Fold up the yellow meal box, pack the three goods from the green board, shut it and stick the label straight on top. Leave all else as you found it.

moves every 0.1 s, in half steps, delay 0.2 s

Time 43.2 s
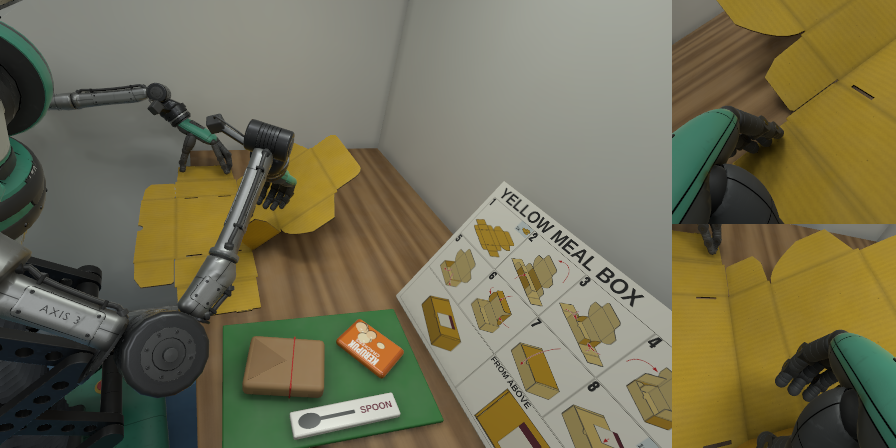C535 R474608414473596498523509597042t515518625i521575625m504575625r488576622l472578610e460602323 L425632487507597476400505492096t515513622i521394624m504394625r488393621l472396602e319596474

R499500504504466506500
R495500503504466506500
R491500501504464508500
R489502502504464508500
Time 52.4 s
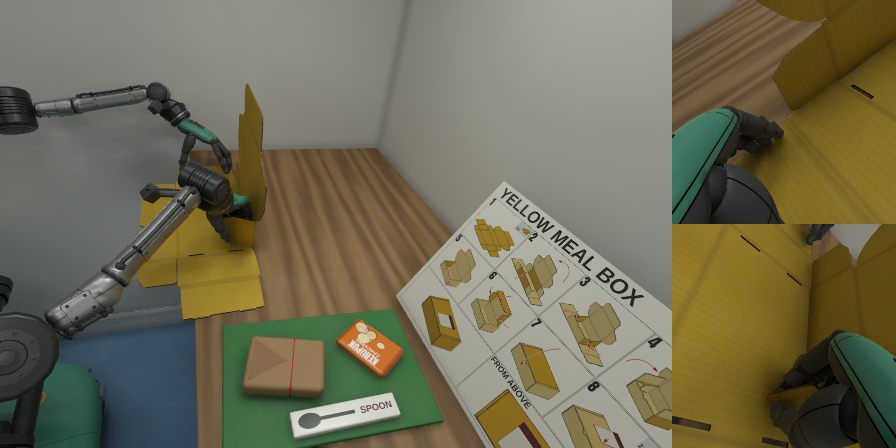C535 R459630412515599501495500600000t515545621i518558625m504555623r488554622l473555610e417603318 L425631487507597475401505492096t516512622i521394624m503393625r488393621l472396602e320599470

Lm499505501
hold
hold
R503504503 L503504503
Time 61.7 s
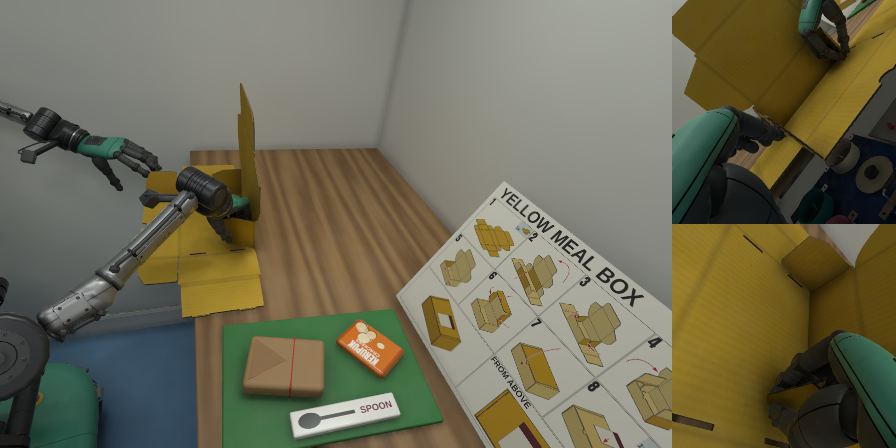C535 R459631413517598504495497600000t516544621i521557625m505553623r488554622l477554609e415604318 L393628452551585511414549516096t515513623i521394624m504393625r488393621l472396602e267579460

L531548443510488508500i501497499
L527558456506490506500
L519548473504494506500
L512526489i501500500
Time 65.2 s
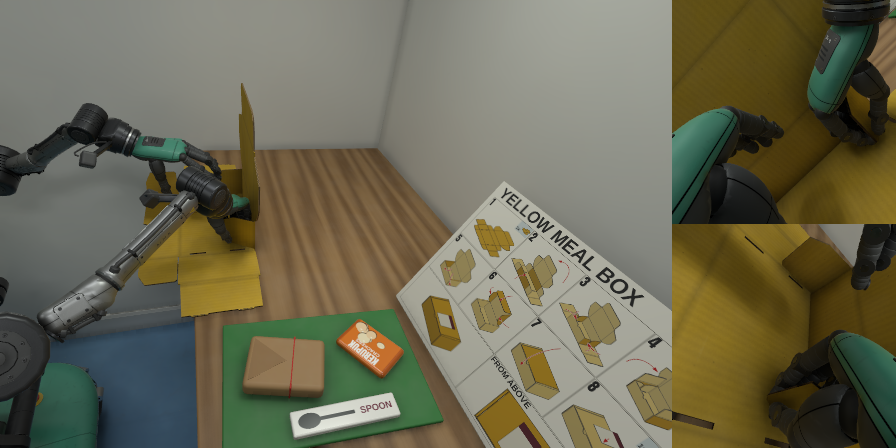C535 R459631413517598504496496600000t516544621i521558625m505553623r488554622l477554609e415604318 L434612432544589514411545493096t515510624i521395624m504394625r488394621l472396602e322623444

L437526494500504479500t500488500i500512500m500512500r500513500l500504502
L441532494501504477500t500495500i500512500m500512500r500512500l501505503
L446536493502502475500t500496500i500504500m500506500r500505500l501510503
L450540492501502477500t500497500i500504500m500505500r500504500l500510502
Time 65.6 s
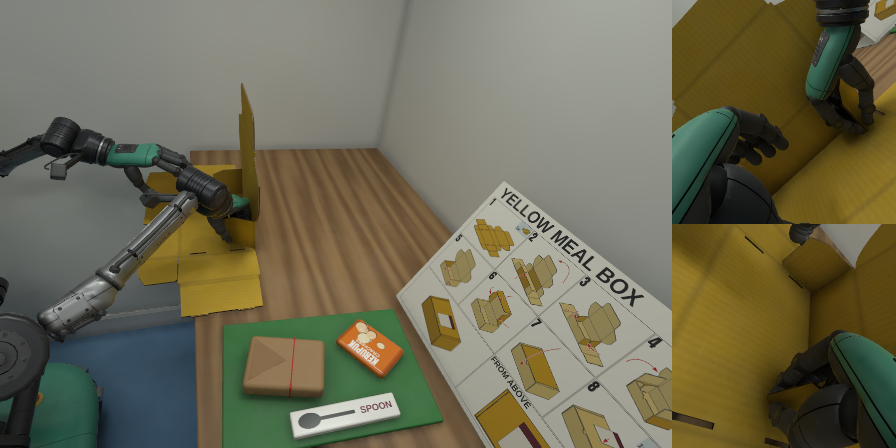C535 R459631413517598504496496600000t516544621i521558625m505553623r488554622l477554609e415604318 L420616431558580514419559495064t515492624i521413626m504412625r488413621l472405607e296623440

L454542492500502481500t500496500m500501500l500506501
L465544493501502485500t501485499i500508500m500503500
L472546495501500490500t500498500i500502500m500501500
L482546496500500494500t500489498i500506499m500505499
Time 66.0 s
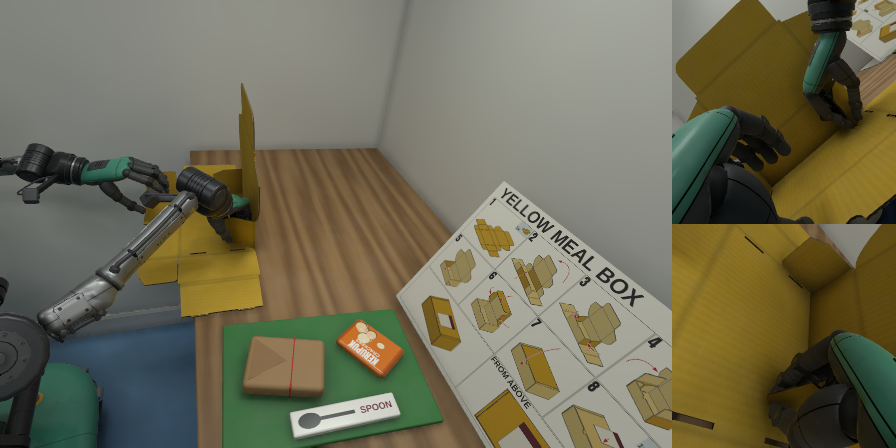C535 R459631413517598504496496600000t516544621i521558625m505553623r488554622l477554609e415604318 L411622429569571514428570496057t515488625i521417626m504416625r488417621l472415609e280620431

L492544499499500496500t499507500i500497500m500501500
L505542504499500496500i500497500
L515538507
L526530511
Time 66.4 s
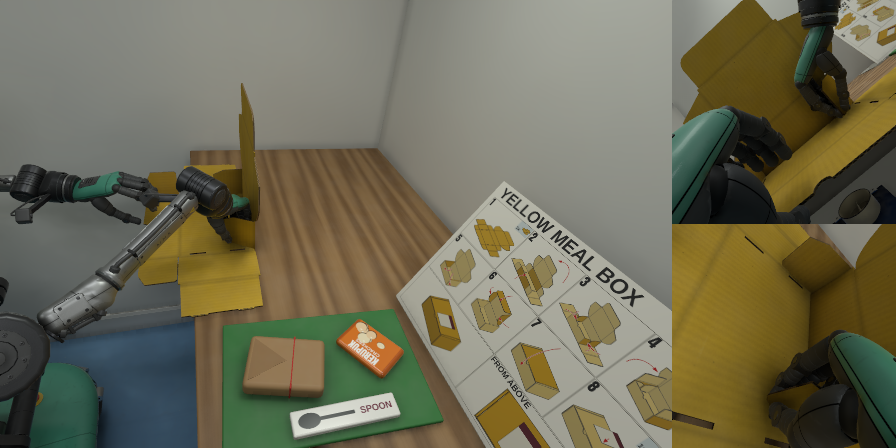C535 R459631413517598504496496600000t516544621i521558625m505553623r488554622l477554609e415604318 L407631428572567514432574497049t515483624i521420625m504419625r488417621l473415609e272618421

L539518515500500500500
L540502513
L530484510499500504500
L518466508498500506500
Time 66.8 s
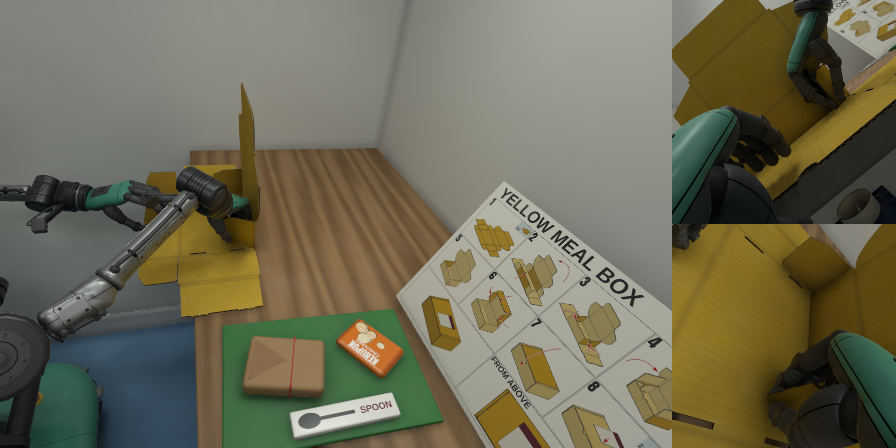C535 R459631413517598504496496600000t516544621i521557625m505553623r488554622l477554609e415604318 L414635430573566514433575497056t514489624i521418625m504418625r488417621l473415609e278622421

L511452506500500506500
L515446507499498510500
L527442509499496516500e546500565
L542444514498498525500t500496500e580502585
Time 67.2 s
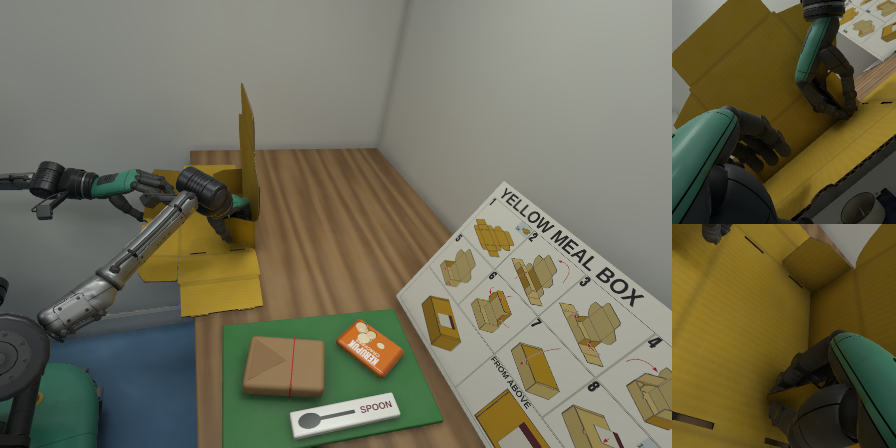C535 R459631413517598504496496600000t516544621i521558625m505553623r488554622l477554609e415604318 L416626430570570514430571496059t515492624i521418625m504418625r488417621l473415609e282622428

L555450518498498533500t500494500e612498589
L563464518498500537500t500493500e628494577
L565476519498502537500t500491500
L549488516498504527500t500489500
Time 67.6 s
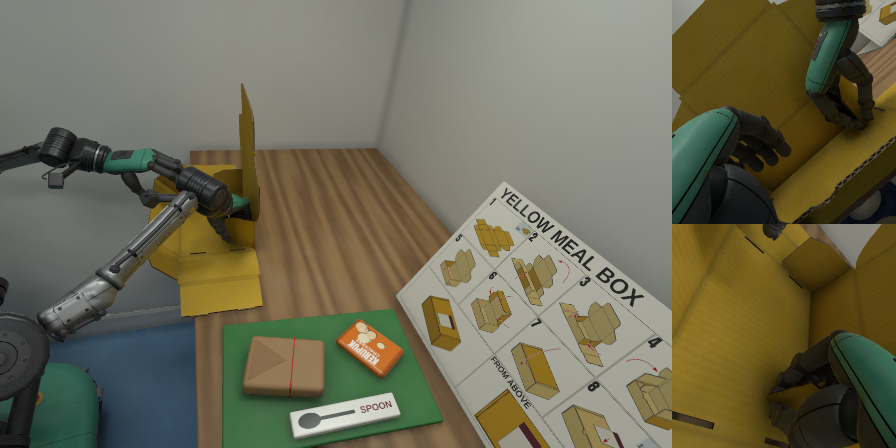C535 R459631414517598504496497600000t516544621i521558625m505553623r488554622l477554609e415603318 L425616433554583514417555494062t515495624i521418625m504418625r488417621l473415609e303622445

L526496511498502512500t499488500
Lt499487500
Lt499488500
Lt499489500
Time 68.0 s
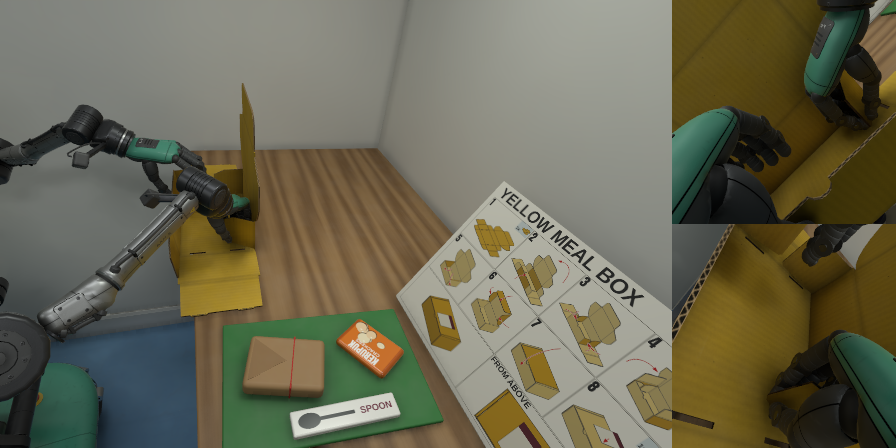C535 R459631414517598504496496600000t516544621i521558625m505553623r488554622l477554609e415604318 L430615434543589513410544495059t516492624i521418625m504418625r488417621l473415609e314620450

L508504502t499489500
Lt499490499
Lt499491499
Lt499492499
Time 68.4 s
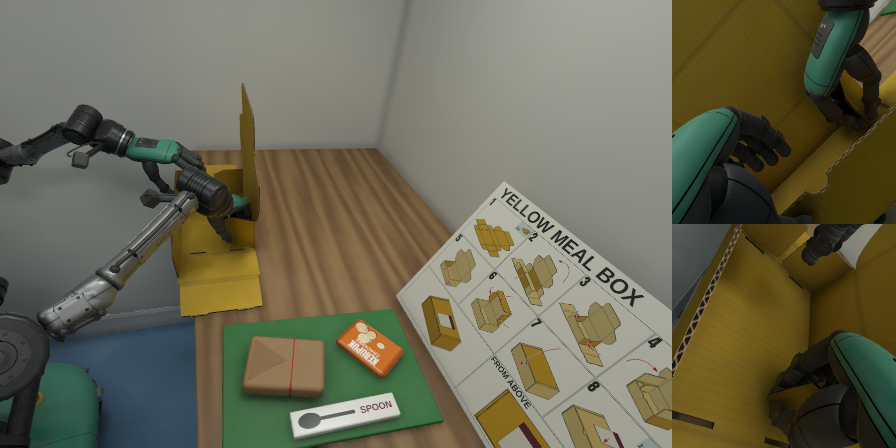C535 R459631414517598504496496600000t516544621i521558625m505553623r488554622l477554609e415604318 L430614434543589513410544496055t515488625i521418625m504418625r488417621l473415609e315620450

Lt499493499
L505504504t499494499
L475508513502504492500t499500500i500494500m500494500r500494500l500495500
L431512524508508482500t499508500i500489500m500489500r500489500l500492499
L412516545512506481500t499518501i500485500m500484500r500485500l500490497
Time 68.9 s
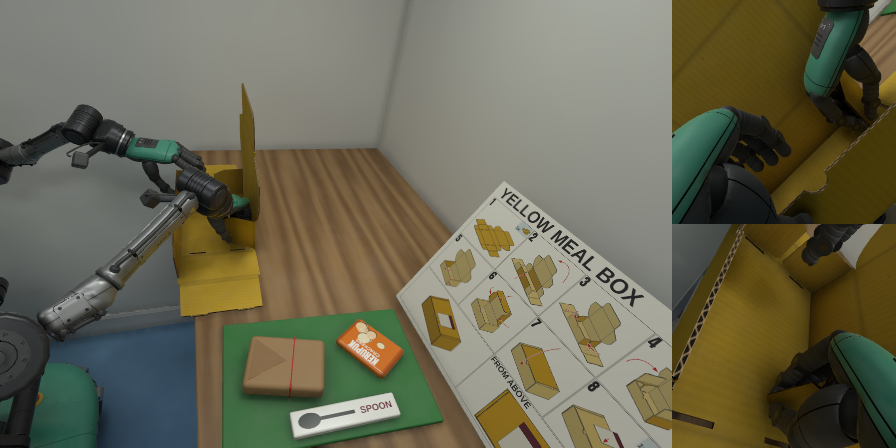C535 R459631414517598504496496600000t516544621i521558625m505553623r488554622l477554609e415604318 L429614434544589513411545496053t515486624i521418625m504418625r488417621l473415609e311620450

L420516565513502485500t500520500i500486500m500486500r500486500l500490496
L445510585511500493500t500516498
L467502601509498497500t501506499l500494497
L477498610509496497500
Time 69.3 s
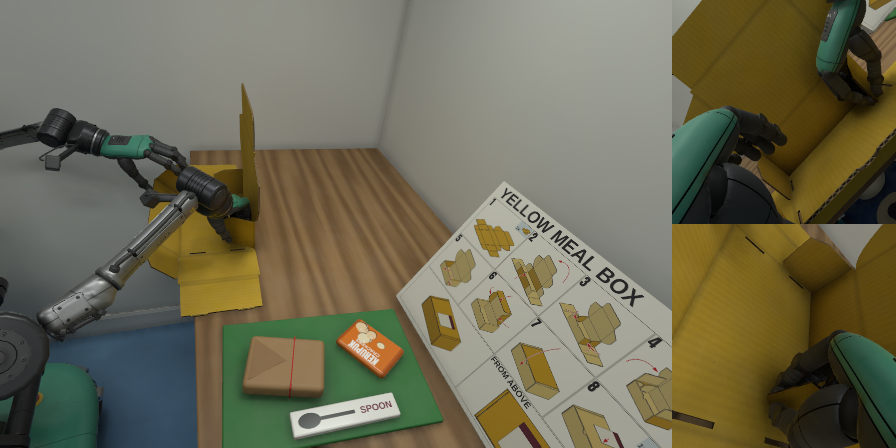C535 R459631414517598504496496600000t516544621i521558625m505553623r488554622l477554609e415604318 L412616444555581519417556503091t514505625i521399626m504400626r488399622l472402606e284609453

L473504611509496497500m500499500
L464516606509492499500
L455526599506488500500
L451540592502486501500
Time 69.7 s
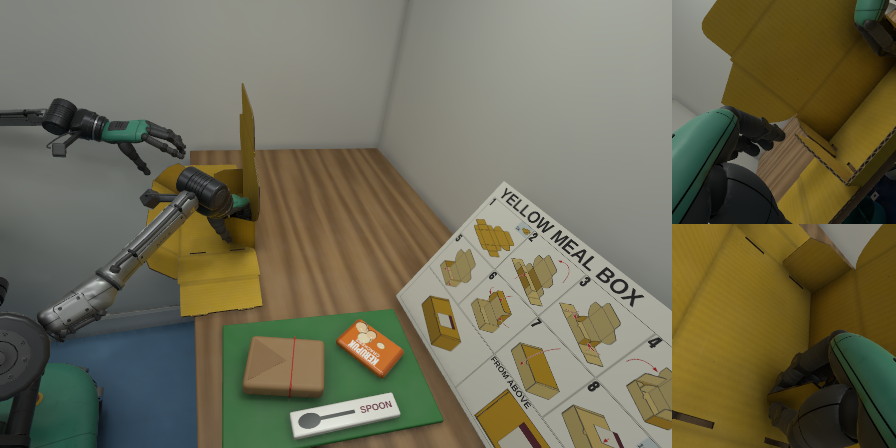C535 R459631414517598504496496600000t516544621i521558625m505553623r488554622l477554609e415604318 L406615466557578525418558505096t515509624i521398625m504398626r488398622l472398604e274597456

L452552590500484500500
L456568583500484500500
L462580572499484502500
L477596551501486503500
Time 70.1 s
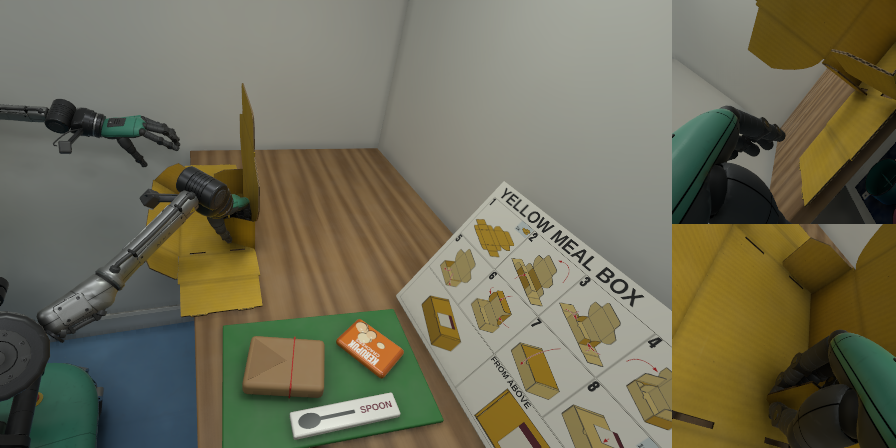C535 R459631414517598504496496600000t516544621i521558625m505553623r488554622l477554609e415604318 L395624485555577532419558498096t515509624i521398625m504398626r488397622l472398604e267593452

L496604532
L506582514
L506538506
L506510502
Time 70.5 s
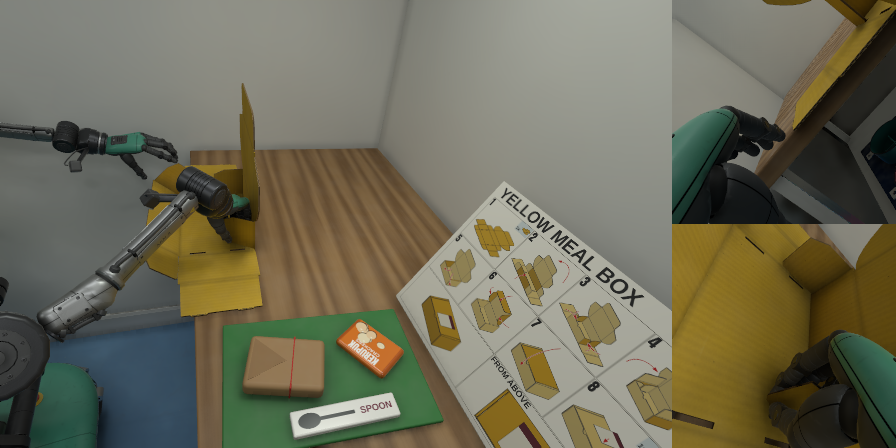C535 R459631414517598504496496600000t516544621i521558625m505553623r488554622l477554609e415604318 L391643495552578536419558492096t515509624i521398625m504398626r488397622l472398604e270601449

hold
hold
L519502500
L540502494
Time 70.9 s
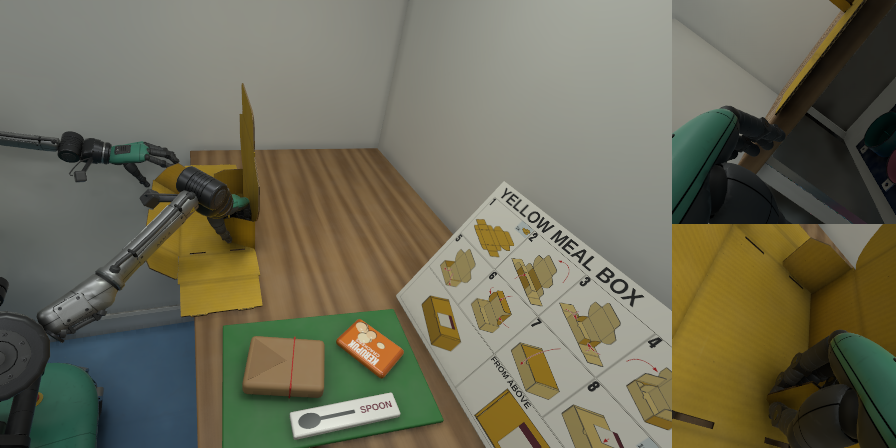C535 R459631414517598504496496600000t516544621i521558625m505553623r488554622l477554609e415604318 L391645495551578537419558492096t515509624i521398625m504398626r488397622l472398604e270601449

L548492488496502501500
L543476483490508499500
L532450485486512498500
L525424489484516497500
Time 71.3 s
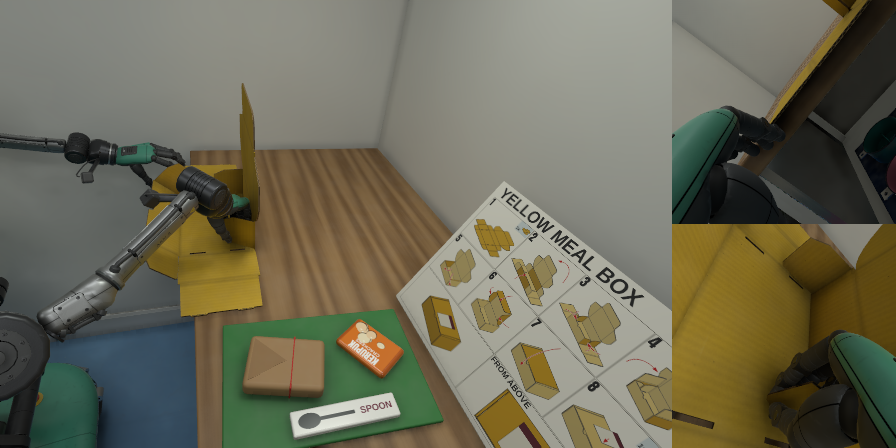C535 R459631414517598504496496600000t516544621i521558625m505553623r488554622l477554609e415604318 L398643493552578534419558492096t515509624i521398625m504398626r488397622l472398604e275603451

L526414479480516496500i500496499
L531416468478514495500i500494498m503500500
L532424454478512495500i500493498
L531434443479510493500i500494498
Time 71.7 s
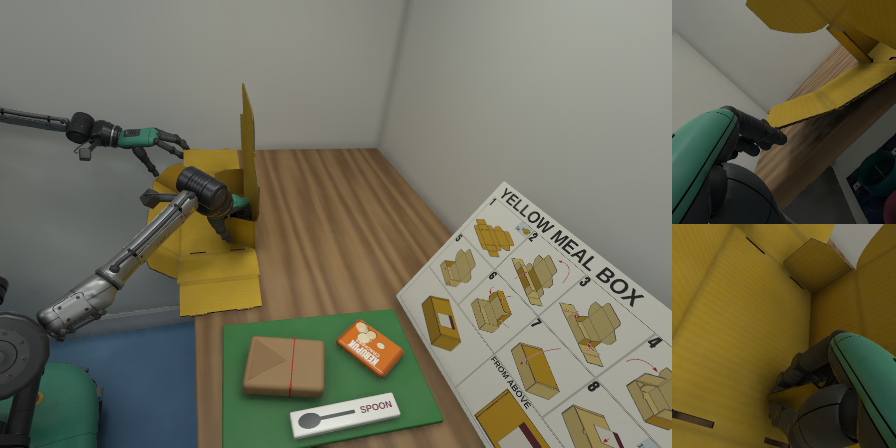C535 R459631414517598504496496600000t516544621i521558625m505553623r488554622l477553609e415604318 L401630489557579522420559493095t515509624i521402627m503396625r488397622l472398604e275590461

L529454430483498493500i501493498
L530470419489484490500m499500500e511634426
L532480414493476489500
L526484418495472490500
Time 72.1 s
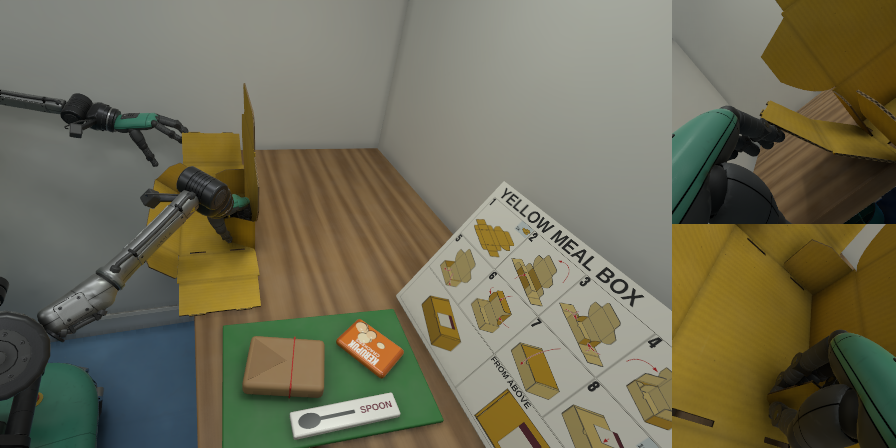C535 R459631414517598504496496600000t516544621i521558625m505553623r488554622l477553609e415604318 L407615475562578508423563486096t515509624i521396625m505397625r488397622l472398604e276597458

L518498426498472493500i501500500
L506514437501474498500i501501500
L509520452502478501500i501502500
L524516470504482501500i501503501
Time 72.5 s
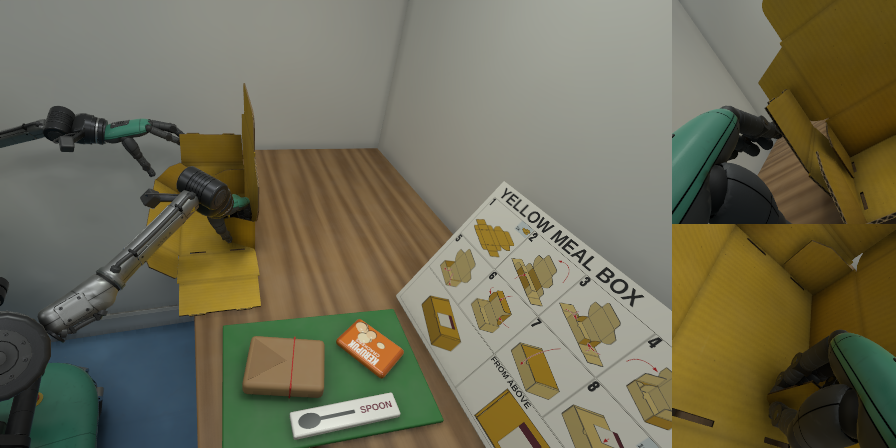C535 R459631414517598504496496600000t516544621i521558625m505553623r488554622l477554609e415604318 L411612458565574519432567469096t515509624i521394624m504397625r488397622l472398604e284622431

L545506483503492503500
L562498491503506503500i500502501
L573494494503516509500i501502501
L577496497503520518500i501502501
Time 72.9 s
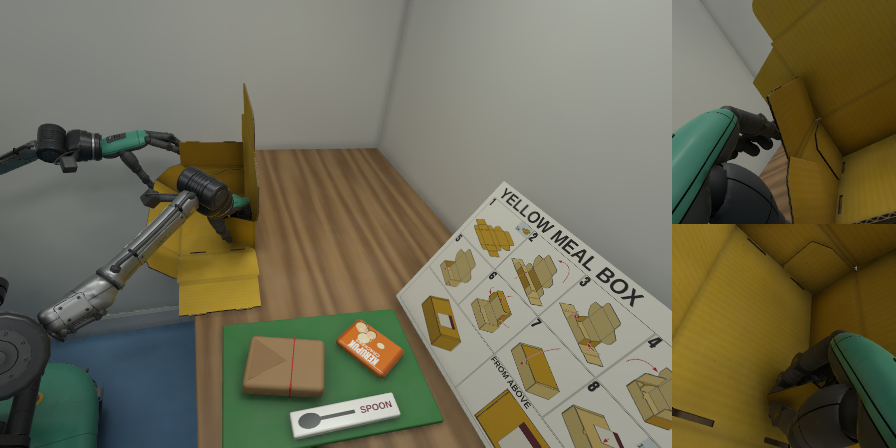C535 R459631414517598504496496600000t516544621i521558625m505554623r488554622l477554609e415604318 L414614453562574527436567463096t515509624i521396625m504397625r488397622l472398604e292628421

L557500500501516515500t501498501
L528504503t502497501
Lt502495502m500501500r500502500l500502501
L508506502t502486504i501506502m500504501r500504500l500504502
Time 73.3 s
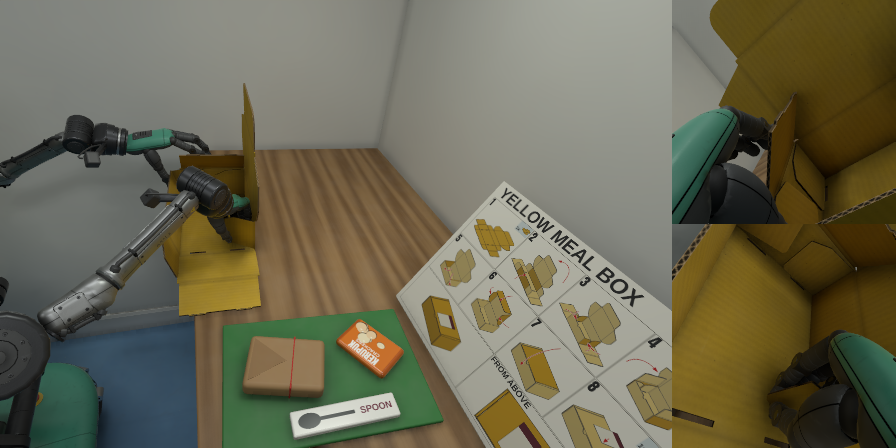C535 R459631414517598504496496600000t516544621i521558625m505553623r488554622l477553609e415604318 L427612451558578522427562472096t514512623i520397625m504397625r488397622l472398604e306628434

L508506502499500502500t501477505i501510503m500506501
L513506504499508510500t501480504i501509502
L521506507497516522500t502490502i501505501m500503499r500503500l500502501
L523508507496522530500t502500500i500499499m500499499r500503500
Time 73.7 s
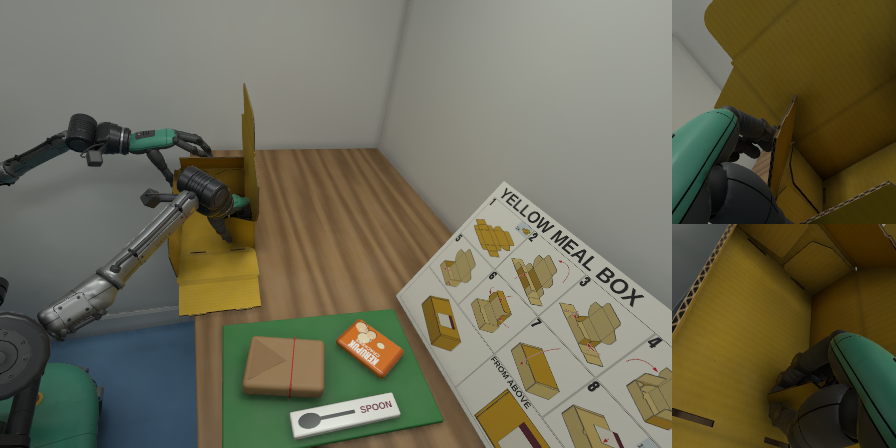C535 R459631414517598504496496600000t516544621i521558625m505554623r488554622l477554609e415604318 L428612451558579521426561473087t513504625i520402627m504402626r488401622l472402605e307627436

L522512505498522533500
L518514502500522534500m500499500r500502500l500502501
L517518499503520535500t499500500
L515522499505520535500t499500500i501495498
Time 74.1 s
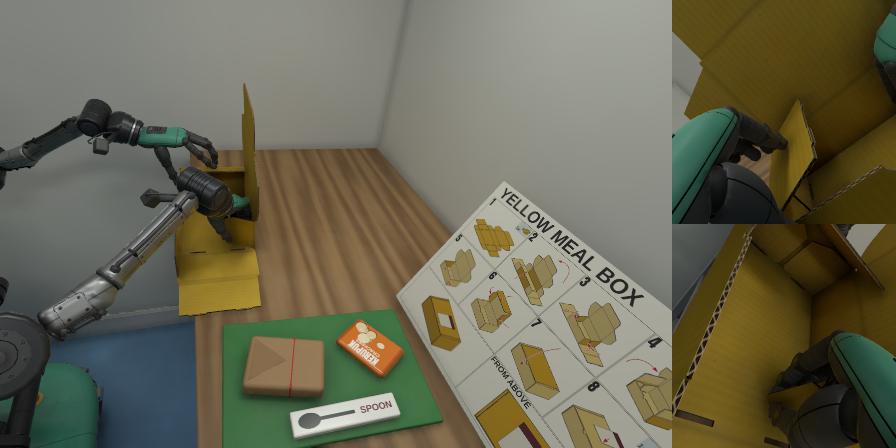C535 R459631414517598504496496600000t516544621i521558625m505554623r488554622l477554609e415604318 L430613451545588513413547483085t516504625i520407628m504402625r488404621l472403606e313622447

L516524497508520534500t499500500
L513528498510518533500t499500500i501495498m500499500
L508532501514516534500
L497534503517514533500t500499500i501494498m500499500r500499500l500498499
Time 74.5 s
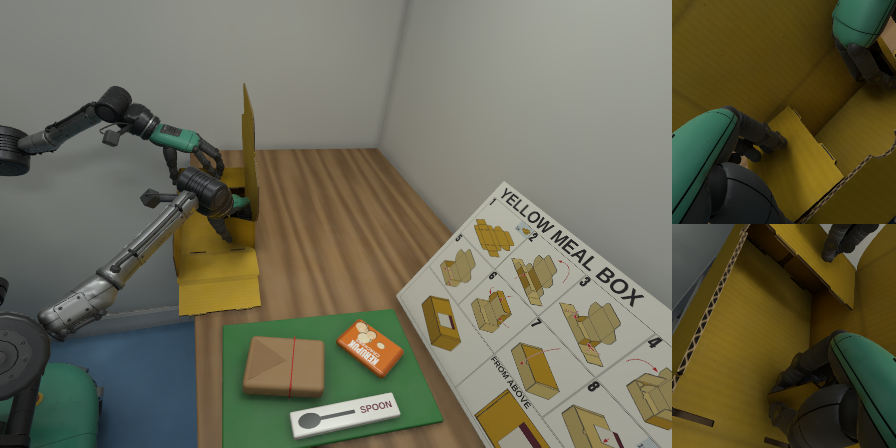C535 R459631414517598504496496600000t516544621i521558625m505554623r488554622l477554609e415604318 L432617449523597513403523500089t515508624i520406627m504402625r488405621l472405607e326614456

L487536506517512531500t499500500i501492498m500497500r500497501l500495498
L481526513515518524500t500503499i501490497m500494500r500494501l500493496
L479506520513526517500t500499500i500494498m500501500r500503501l500499499
L481496527511530510500t500494500i500501499m500505500l500501501
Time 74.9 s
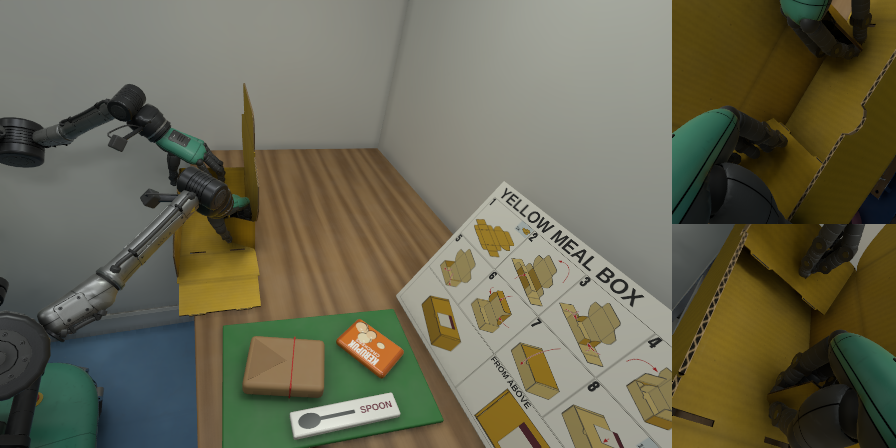C535 R459631414517598504496496600000t516544621i521558625m505554623r488554622l477554609e415604318 L430621449506597523401504510091t515508624i521403627m504400625r488400621l473404606e330611458

L484498529509530505500m500505500r499507501l500499500
L489506528508530502500i500499499m500504500r499506501l500501501
L496510526510530503500
L503512524510530503500
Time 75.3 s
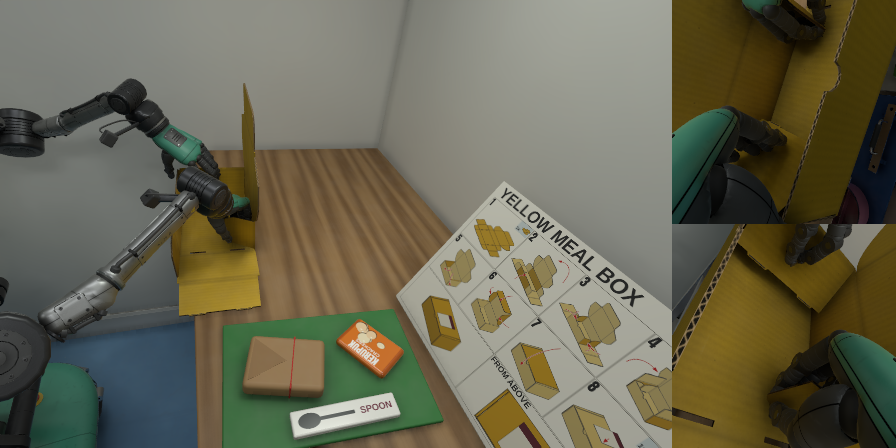C535 R459631414517598504496496600000t516544621i521558625m505554623r488554622l477554609e415604318 L426620453505595531405495531087t515504624i521404627m504400625r488398621l472401605e327607463

L505512523510530501500t500497500i500493498m500501500r500506501l500501501
L506512519508528501500t500490501i500495499m500502500r500502501
L509512518509524499500r500502500
L514512515507522498500t500492501i500499500m500503501l500501501
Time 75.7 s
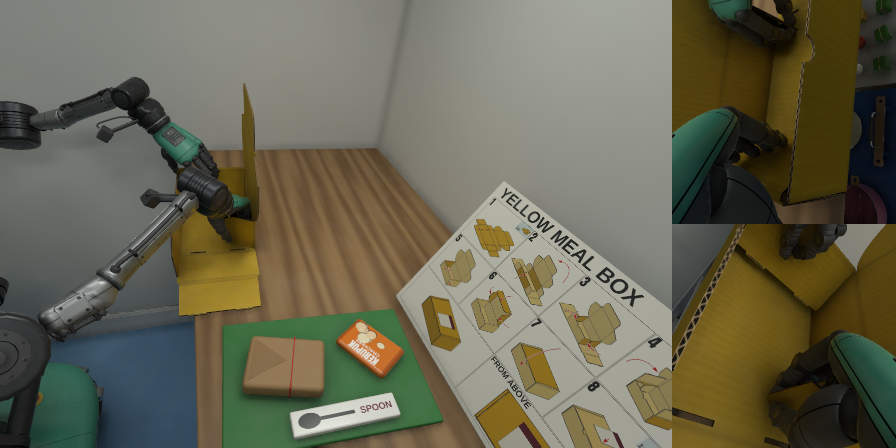C535 R459631414517598504496496600000t516544621i521558625m505554623r488554622l477554609e415604318 L426621456513592536415492552085t515502624i521404627m504402625r488400621l472403606e324605465

L517512514508522496500i500502500m500504500l500502501
L520510515508522496500t500497500r500502500
L520510515508520496500
L522510516508520494500t500498500i500499500m500503501l500501500
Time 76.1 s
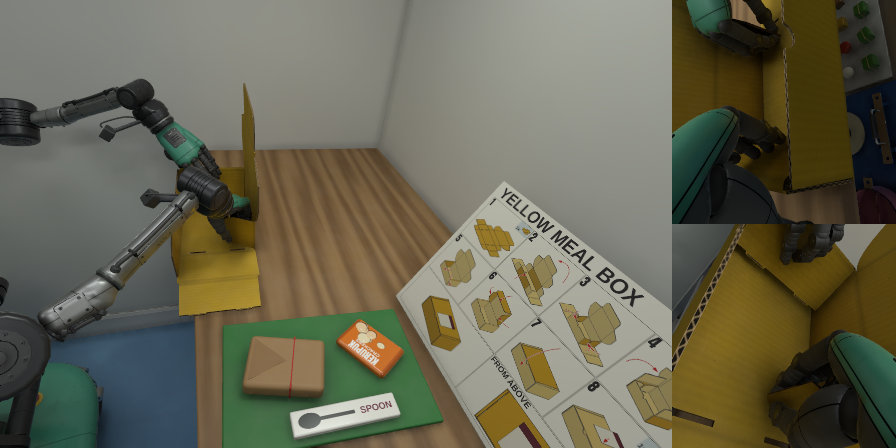C535 R459631414517598504496496600000t516544621i521558625m505554623r488554622l477554609e415604318 L428622458523589539426490567073t515492625i520404627m505403625r488402621l472405607e324603467

L522508516508520494500i500499499r500502500
L522508516506520494500t500498500l500501500
L521508513504520493500i500501499m499502500
L522510509504520493500t500498500m499503500r500502500l499498500
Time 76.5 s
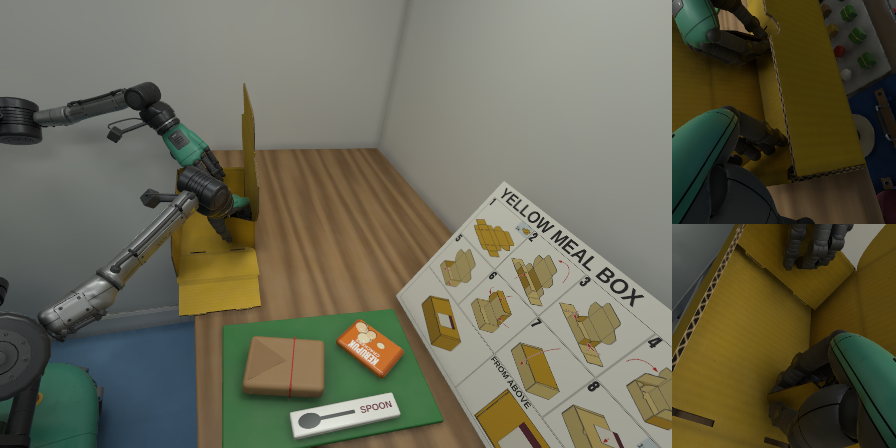C535 R459631414517598504496496600000t516544621i521558625m505554623r488554622l477554609e415604318 L432623460533586540437488577070t515490625i521404627m505406625r488404621l473409608e326603467

L523508507502518492500t500498499i500502500m500504500
L523508505503518490500t500498499i500503500l499499500
L523508505503516490500t500497499i500504500m500504500r500502500l500502501
L522508503503518490500t500497500i500505500m500504500l500503501
